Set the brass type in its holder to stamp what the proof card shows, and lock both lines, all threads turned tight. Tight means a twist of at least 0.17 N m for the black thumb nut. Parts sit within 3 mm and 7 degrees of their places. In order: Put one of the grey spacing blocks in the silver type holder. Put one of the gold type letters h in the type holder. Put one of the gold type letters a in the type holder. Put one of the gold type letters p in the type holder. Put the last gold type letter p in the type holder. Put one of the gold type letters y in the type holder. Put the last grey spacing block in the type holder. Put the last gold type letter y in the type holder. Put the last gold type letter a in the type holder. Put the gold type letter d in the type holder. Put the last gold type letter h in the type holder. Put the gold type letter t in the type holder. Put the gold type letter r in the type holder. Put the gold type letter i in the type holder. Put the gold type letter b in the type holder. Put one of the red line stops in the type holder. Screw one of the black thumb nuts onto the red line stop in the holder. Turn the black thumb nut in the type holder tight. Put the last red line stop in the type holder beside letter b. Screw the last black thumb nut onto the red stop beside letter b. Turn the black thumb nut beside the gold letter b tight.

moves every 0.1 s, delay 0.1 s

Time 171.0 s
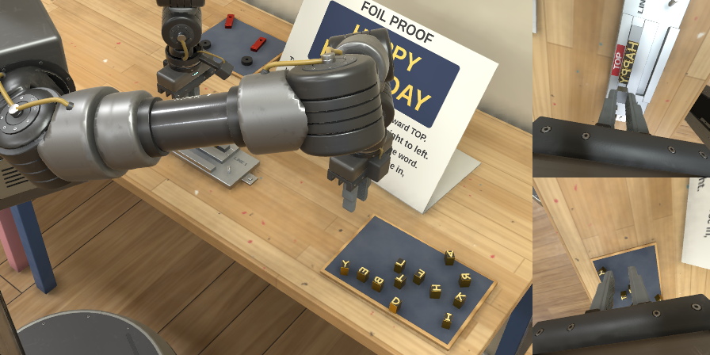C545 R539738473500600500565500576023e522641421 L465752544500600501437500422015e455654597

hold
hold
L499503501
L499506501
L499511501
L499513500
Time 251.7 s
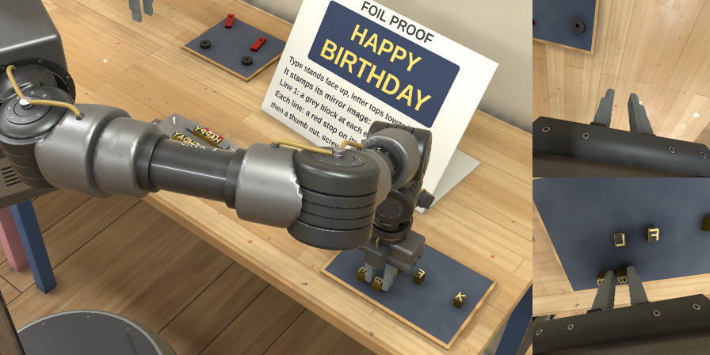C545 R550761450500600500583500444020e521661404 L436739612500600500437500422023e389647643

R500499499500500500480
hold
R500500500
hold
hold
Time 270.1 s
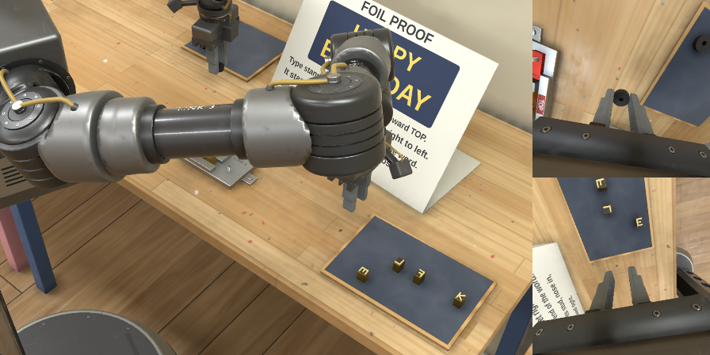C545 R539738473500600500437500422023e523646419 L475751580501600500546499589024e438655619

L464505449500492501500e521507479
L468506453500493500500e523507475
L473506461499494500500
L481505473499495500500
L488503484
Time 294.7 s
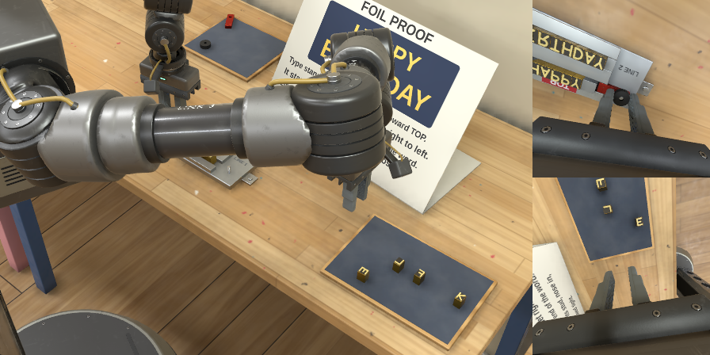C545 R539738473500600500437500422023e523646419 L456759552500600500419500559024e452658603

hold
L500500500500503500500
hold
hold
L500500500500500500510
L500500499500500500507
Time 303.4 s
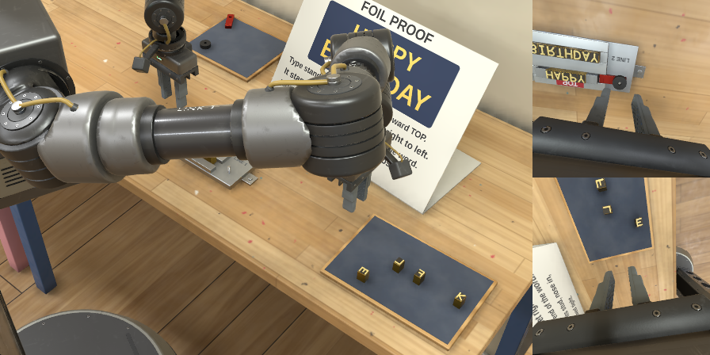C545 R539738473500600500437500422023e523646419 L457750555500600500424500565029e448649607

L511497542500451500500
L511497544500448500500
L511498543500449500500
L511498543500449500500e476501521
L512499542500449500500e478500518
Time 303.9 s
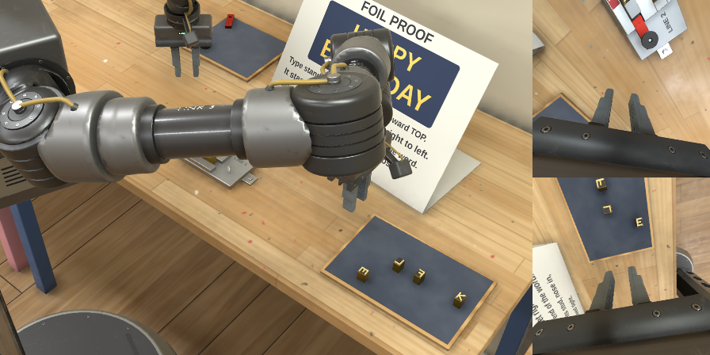C545 R539738473500600500437500422023e523646419 L462748576500600500401500488026e435649621

L512499543501448500500
L511501543501448500500
L511501543501448499500
L511502543500448499500
L512502543500449499500
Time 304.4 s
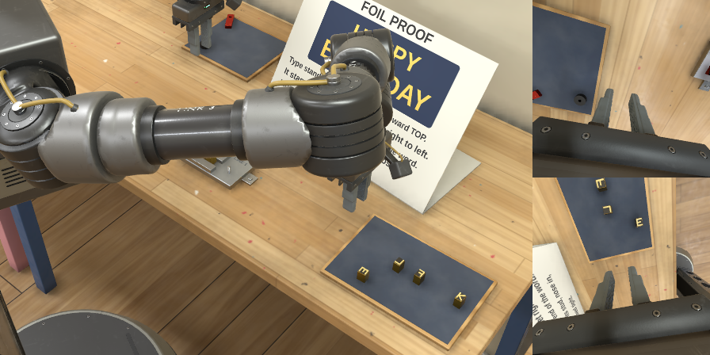C545 R539738473500600500437500422023e523646419 L468748597499600500447500415026e425651629

L512503544500449500500
L511504542501449500500e494507505
L512504542501449500500
L511505542501449500500
L511506542500449500500
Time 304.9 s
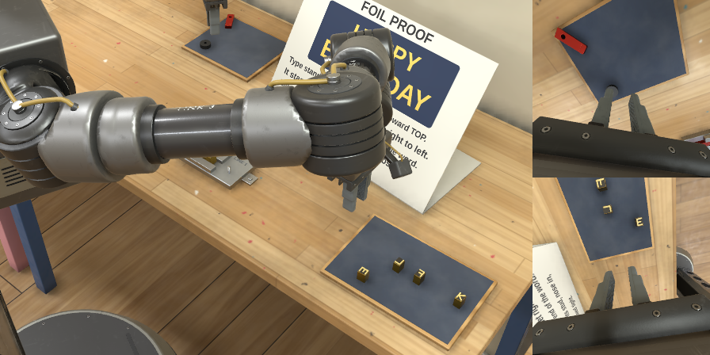C545 R539738473500600500437500422023e523646419 L474750618500600500533500405026e420656633

L511506542501449500500
L512506542501449500500
L510506537501455500500
L509505530501463499500
L506504521501474499500
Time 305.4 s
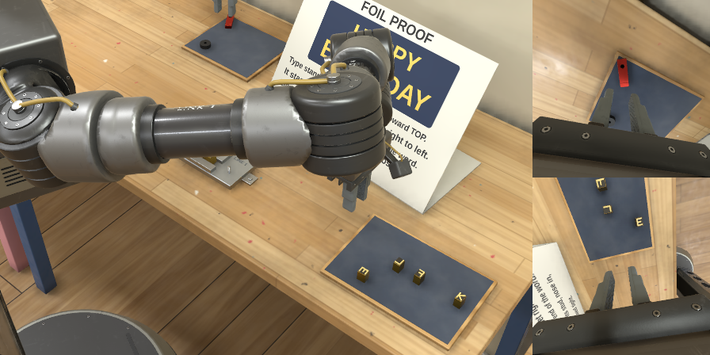C545 R539738473500600500437500422023e523646419 L479753639499600499593500463026e423663632

L504502514501483500500
L502501506500492500500
L501500502
hold
hold
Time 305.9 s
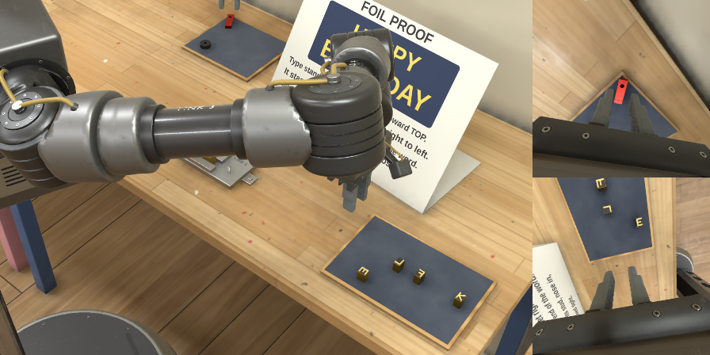C545 R539738473500600500437500422023e523646419 L481754645500600500599500490026e425665630

L500509500
L500518500500499500500
L500522500
L500518500
L501511500
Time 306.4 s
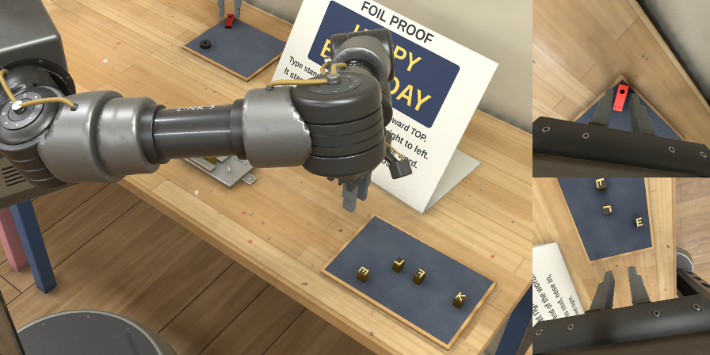C545 R539738473500600500437500422023e523646419 L481760645500600500600500490026e426669630

L500506500
hold
hold
L500500500501500500474
hold
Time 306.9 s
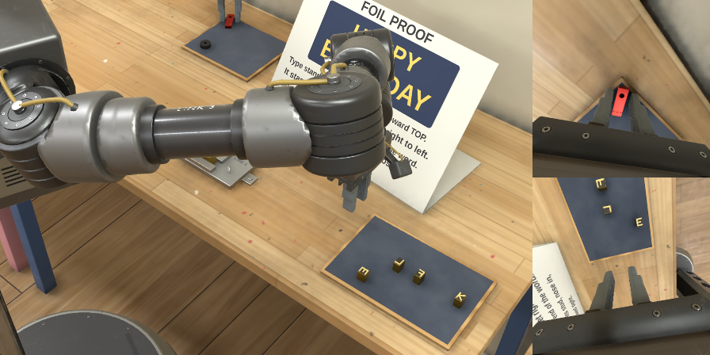C545 R539738473500600500437500422023e523646419 L481763645500600500600500490026e427671629

hold
hold
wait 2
L500490500
L500480498500501500500
L500473492500504500500e496479504
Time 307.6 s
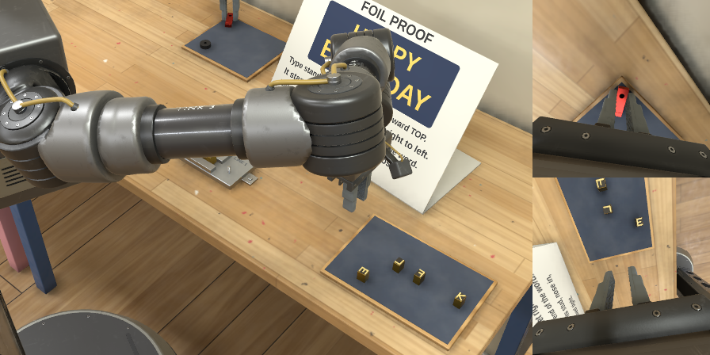C545 R539738473500600500437500422023e523646419 L481761645500600501600500490015e427670630

L499475482499508500500
L501481466499517500500e496479502
L501489450500524500500e499480499
L501493436500530501500
L501493430500533501500
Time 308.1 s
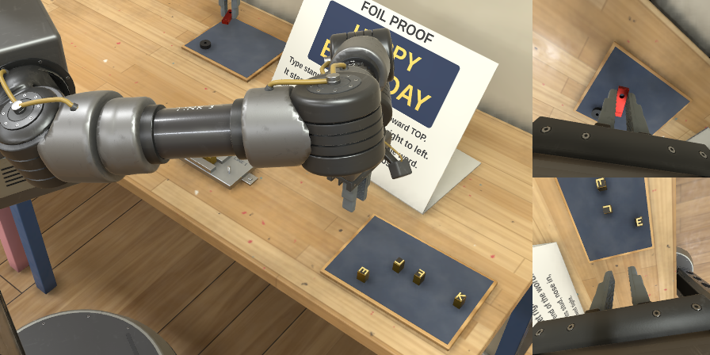C545 R539738473500600500437500422023e523646419 L481751630500600501594500465015e425660631

L502493427499535500500
L501495427499535500500
L501497427499535501500
L502498426499535501500e532492471
L502499426500535500500
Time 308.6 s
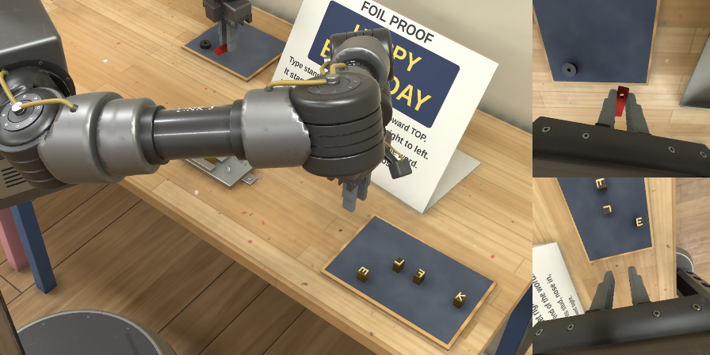C545 R539738473500600500437500422023e523646419 L482749595500600500558500419015e433656624

L502500427500535500500
L501502428499534500500
L501503427499534500500
L501504428499534500500
L502506428500535500500
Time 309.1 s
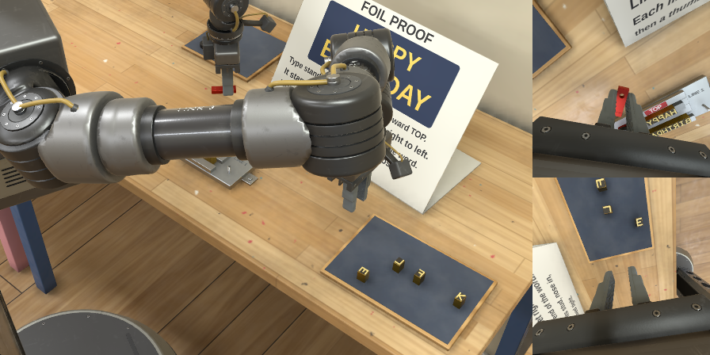C545 R539738473500600500437500422023e523646419 L483750558500600500503500400015e450654606

L501507428500534500500e529501442
L501508429500534500500e526502438
L501507437500530500500e519501445
L501507448499525500500e513505454
L501506463499518500500e508508469
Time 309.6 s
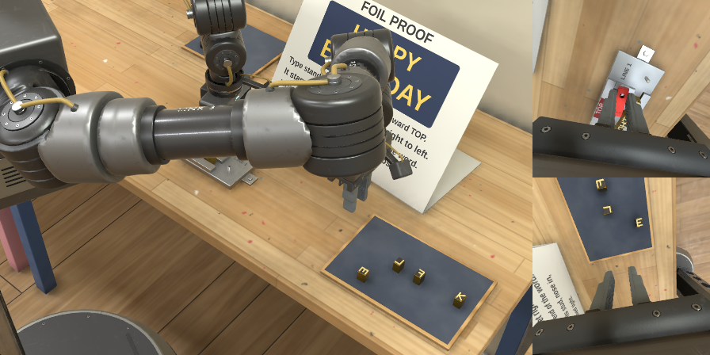C545 R539738473500600500437500422023e523646419 L484753525500600501449500414015e463656577

L500503477499511500500e505509480
L500502490500505500500
hold
hold
hold
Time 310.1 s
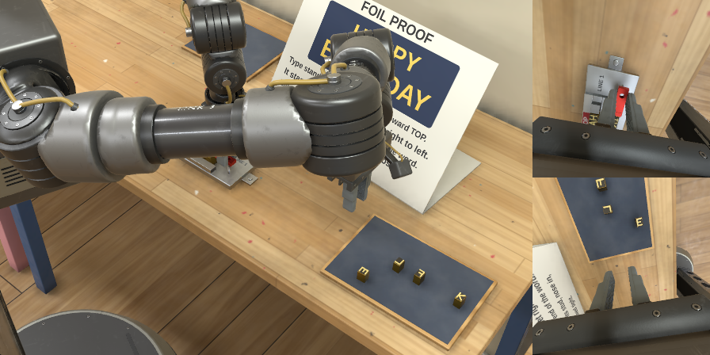C545 R539738473500600500437500422023e523646419 L484755516500600500437500422015e466658567

L500503499
L500507499
L500510499
L500510500
L500511501
L499512500
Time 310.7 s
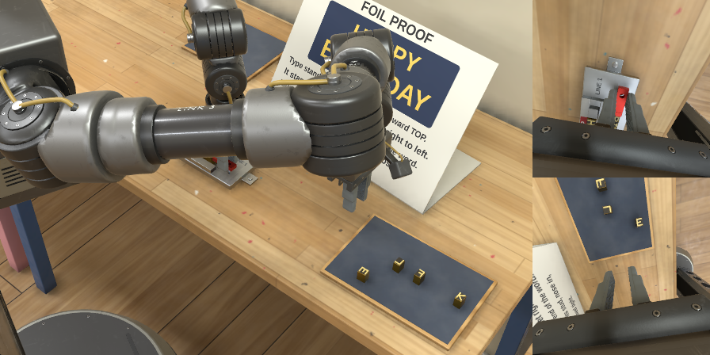C545 R539738473500600500437500422023e523646419 L484758516499600500437500422015e466661567

L499510500
L500506500
hold
hold
hold
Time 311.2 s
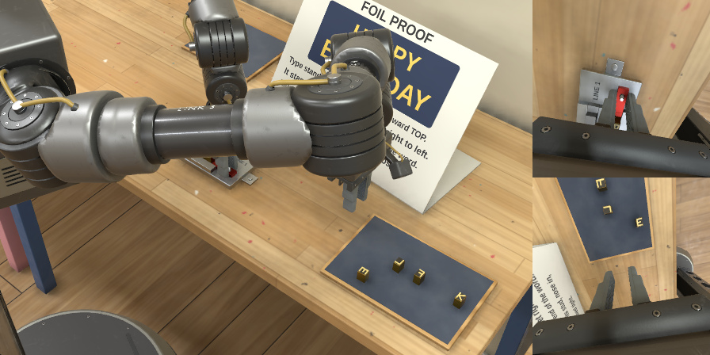C545 R539738473500600500437500422023e523646419 L484762516500600500437500422015e466664566

L499500500500500500511
hold
hold
hold
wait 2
L500490500
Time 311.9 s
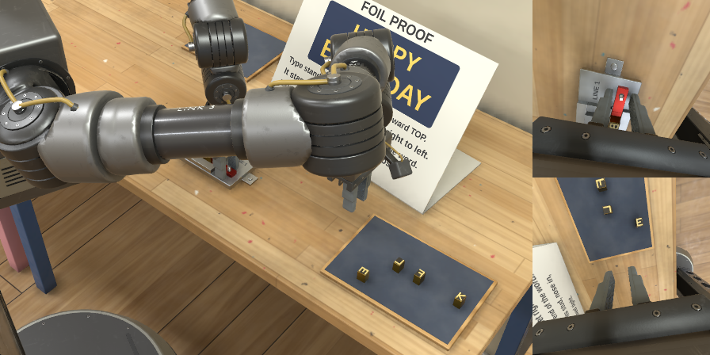C545 R539738473500600500437500422023e523646419 L484762516500600500437500422026e466664566

L500480502
L499474508500496500500
L497475518500491500509
L494482536500481500500
L492489552500472500500
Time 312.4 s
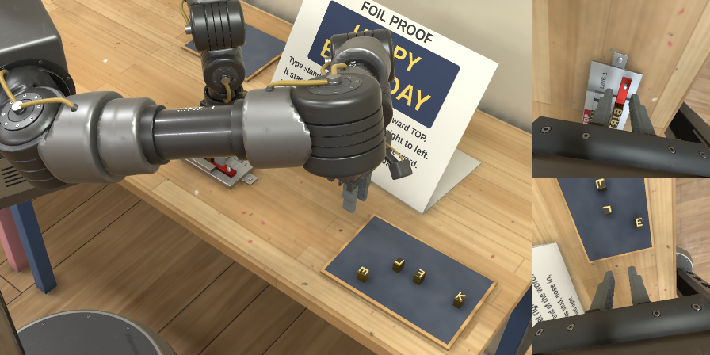C545 R539738473500600500437500422023e523646419 L484753519500600500442500419026e465658571

L490493565500466500500
L489494572500462500500
L488496574500461500500e467496563
L487498575500461500500e463491558
L488499574500461500500e461489552
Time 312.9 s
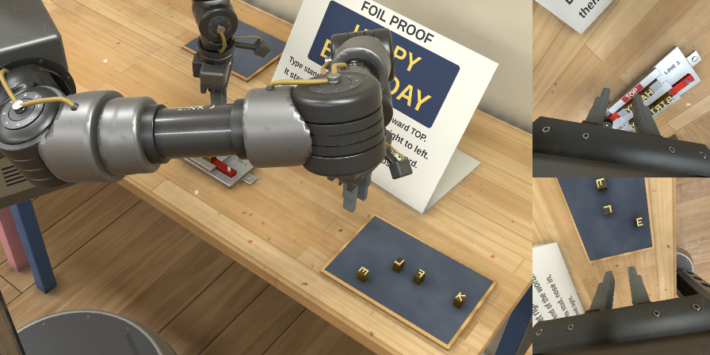C545 R539738473500600500437500422023e523646419 L479749550500600500495500400035e454656600

L488501573500461500500e459493548
L488503574500460501500
L488504575500461501500
L488506575500461500500
L488507573501462500500
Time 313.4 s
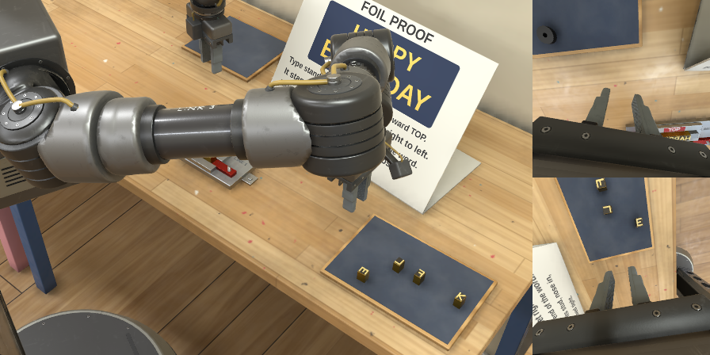C545 R539738473500600500437500422023e523646419 L473750586500600499558500419035e433654624

L490508564501466500500
L492507554501471500500
L494506538501479500500e483503510
L496503523500487500500
L499501510
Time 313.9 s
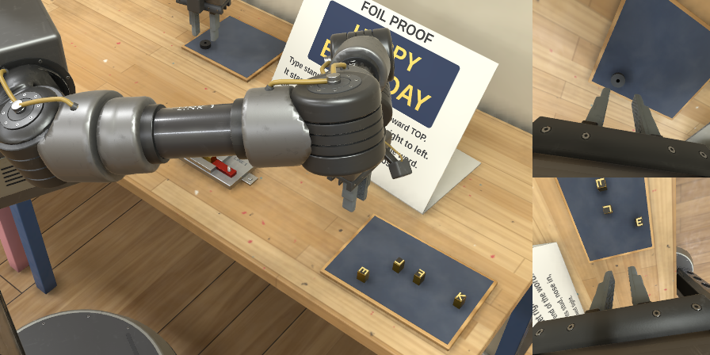C545 R539738473500600500437500422023e523646419 L468754616500600500592500461035e417659635

hold
L500500500501500500500
hold
hold
L500509500
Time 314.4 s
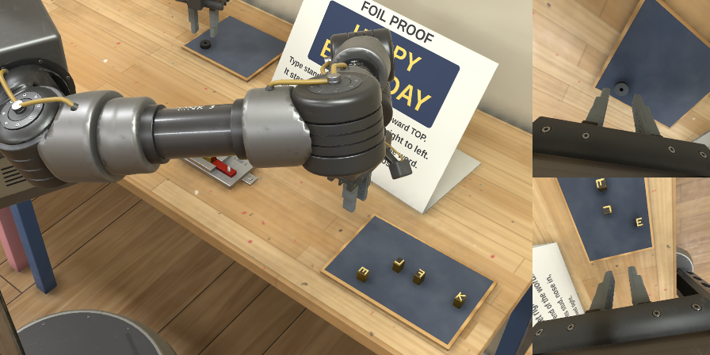C545 R539738473500600500437500422023e523646419 L468754619500600500594500466035e416658636

L500517500
L500520500
L500516500
L500511500
L500506499
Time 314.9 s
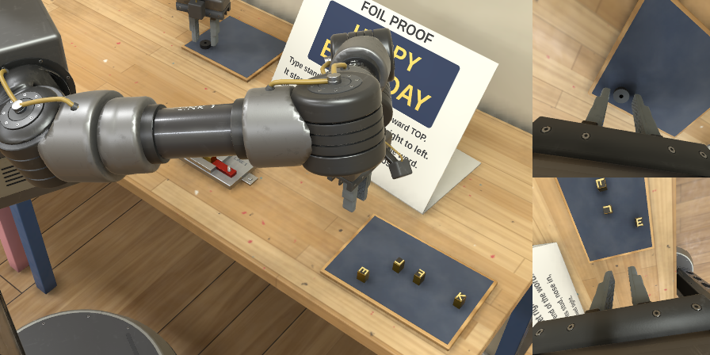C545 R539738473500600500437500422023e523646419 L468761619500600500594500466035e417663635

L500502499
hold
hold
L500500501500500500465
hold
hold
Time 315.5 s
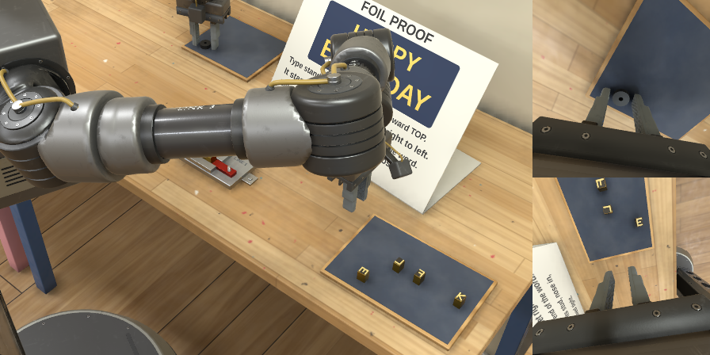C545 R539738473500600500437500422023e523646419 L468762619500600500594500466035e417664635

hold
hold
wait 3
L500490500
L500480498
L501473492500496500500
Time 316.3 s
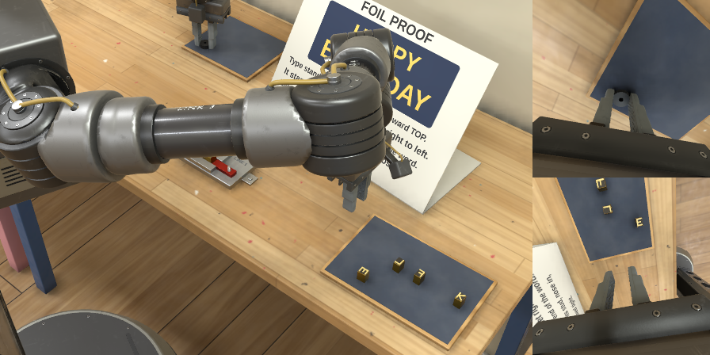C545 R539738473500600500437500422023e523646419 L468762619500600500594500466024e417663635

L502475481500491500500
L506482464500483500500
L509489448500475500500e525496485
L511493435500469500500e536490476
L512494429500466500500e543489468
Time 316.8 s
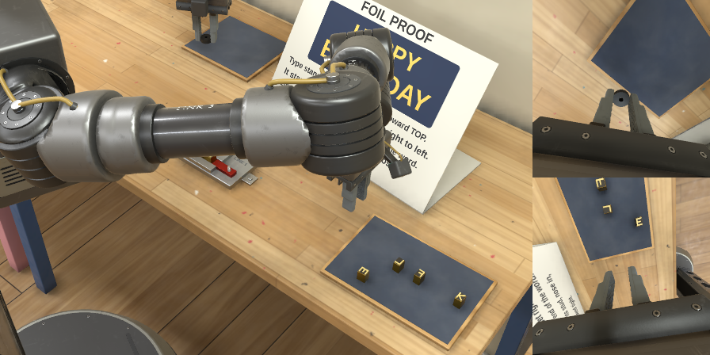C545 R539738473500600500437500422023e523646419 L470751606500600500599500487024e421658633

L512495425499464500500e544494465
L512497425499464500500e545495459
L512499425499464500500e545495453
L512501426499464500500e543500449
L512502426499464500500e540503445
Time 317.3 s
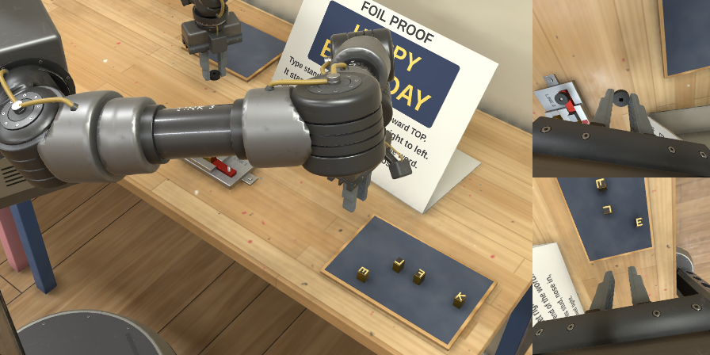C545 R539738473500600500437500422023e523646419 L476749570500600501589499545024e443654614

L512504426500464500500e538500439
L512506426500464500500e534505437
L511507427500464500500e529513437
L510507435499468500500e521516445
L508507447499473499500
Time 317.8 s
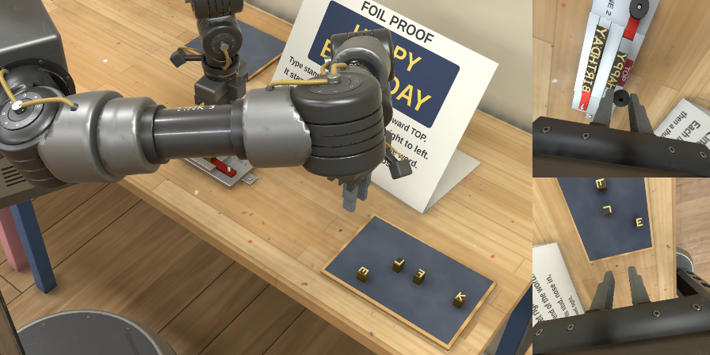C545 R539738473500600500437500422023e523646419 L482752533499600501547500588024e462657584

L506506463499481499500
L504503476500488499500
L502501489500495500500
hold
hold
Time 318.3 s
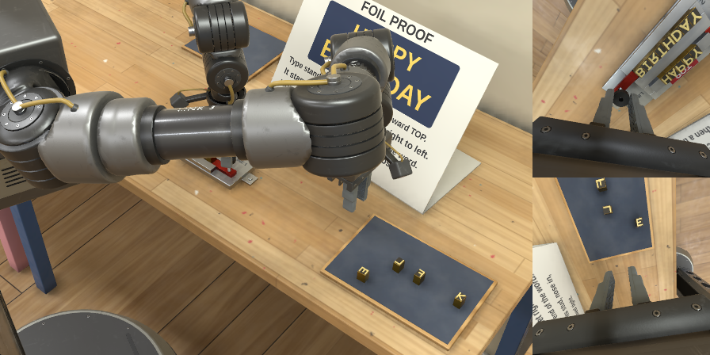C545 R539738473500600500437500422023e523646419 L485754516500600500519500598024e466662568

hold
hold
L499505501
L499509501
L499511501
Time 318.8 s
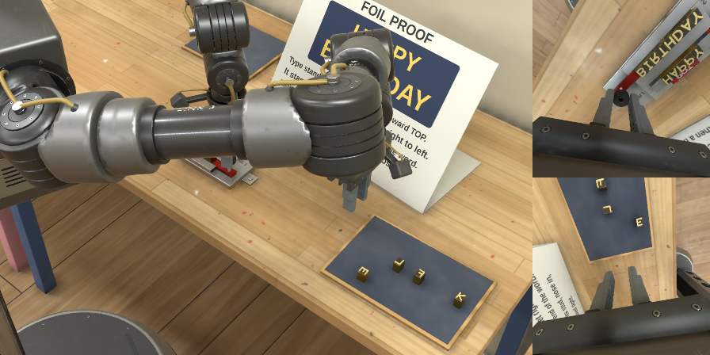C545 R539738473500600500437500422023e523646419 L485755516500600500519500598024e466662568

L500509500
L500506500
L500504500
hold
L500501501
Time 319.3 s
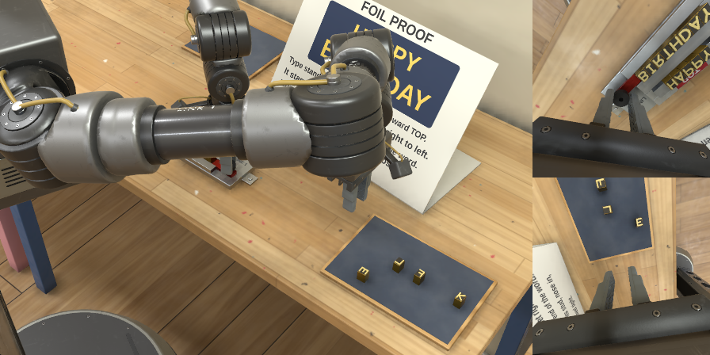C545 R539738473500600500437500422023e523646419 L485759516499600500519500598024e466666568

hold
hold
L500501501500524499500
L500501501500549499500e500487494
L500501501500563500500
L500501501501565500500
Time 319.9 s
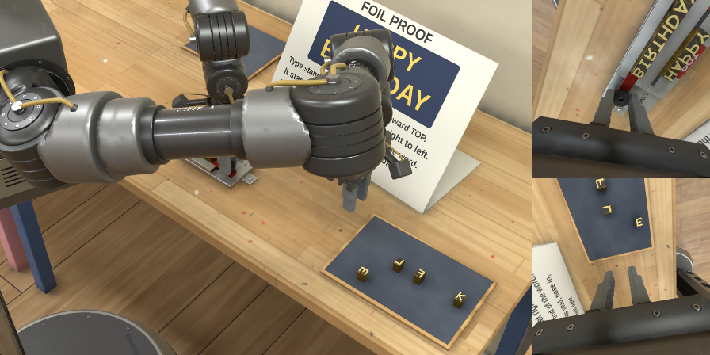C545 R539738473500600500437500422023e523646419 L485759516500600500547500588024e466664568

L500501501501565500500e500483491
L500501501501565500500
L500501500500565500500
L500501500500565500500e500494494
L500501500500565500500
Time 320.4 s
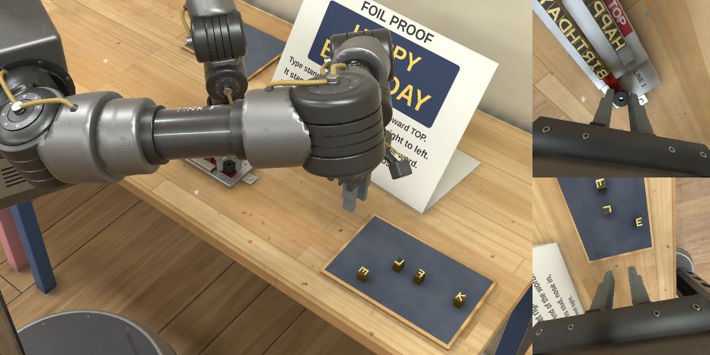C545 R539738473500600500437500422023e523646419 L485759516500600500600500497024e466656564

L500501500500565500500e500499498
L500501500500565500500e500500500
L500501500500565500500e500501501
L500501500500565500500e500502501
L500501500500565500500e500500500
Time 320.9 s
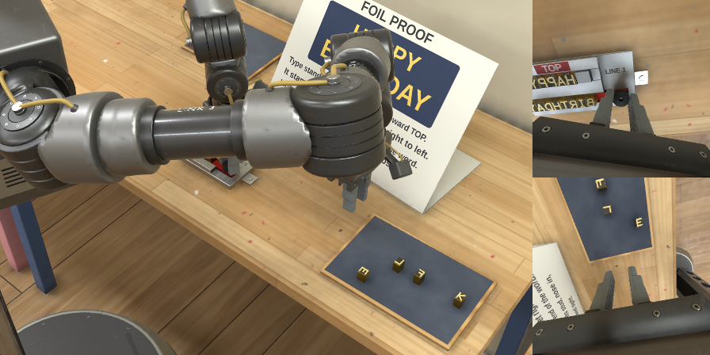C545 R539738473500600500437500422023e523646419 L485759516500600500542500409024e466654563

L499501500500564500500e500502502
L499501500500565500500
L499501500500565500500e500500501
L499501500500565500500e501502499
L499501500500565500500e501504501
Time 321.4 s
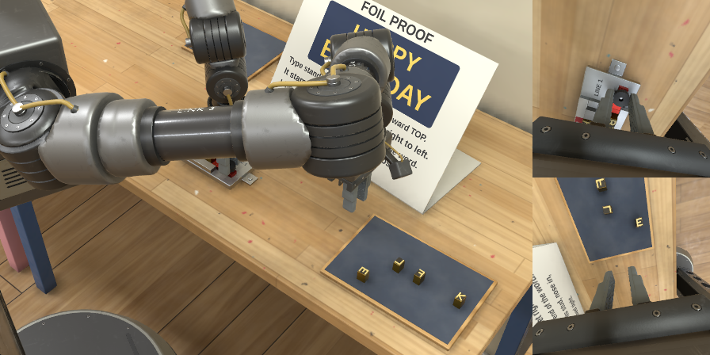C545 R539738473500600500437500422023e523646419 L485759515500600500437500422024e466654562

L499501501500565500500e500501502
L499501501500565500500e500501499
L499501501500565500500e500503501
L499501501500565500500
L499501501500561500500
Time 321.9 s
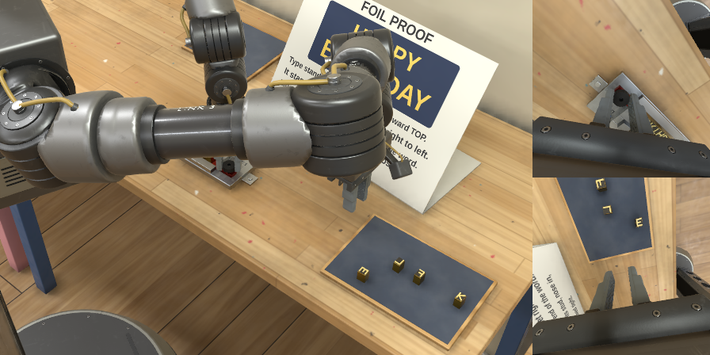C545 R539738473500600500437500422023e523646419 L485759515500600500402500521024e466654563

L499501501500541500500
L500501501500518500500
hold
hold
L500501501500499500510
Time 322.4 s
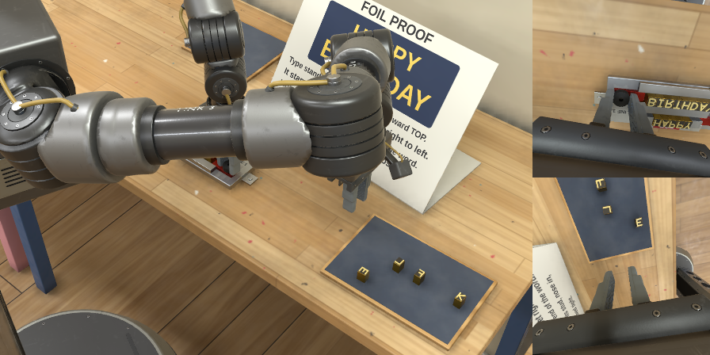C545 R539738473500600500437500422023e523646419 L485759515500600500431500572024e466652561

L500501501500499500507
hold
hold
L500500500500496500500
L500499500500476500500
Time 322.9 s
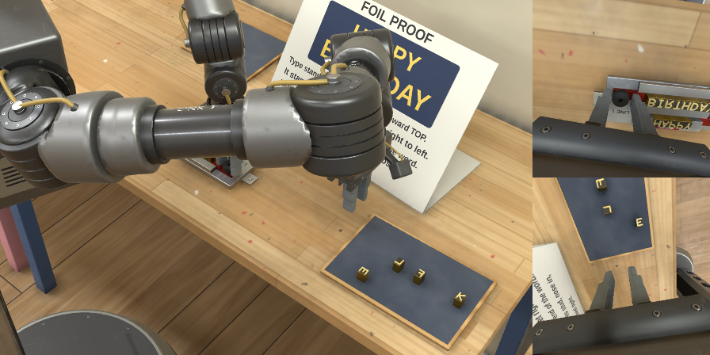C545 R539738473500600500437500422023e523646419 L485759516500600500430500572031e466652561

L500499500500453500500
L501499500500439500500
L500500500500436500500
L500500500500437500500
L500500500500437500500
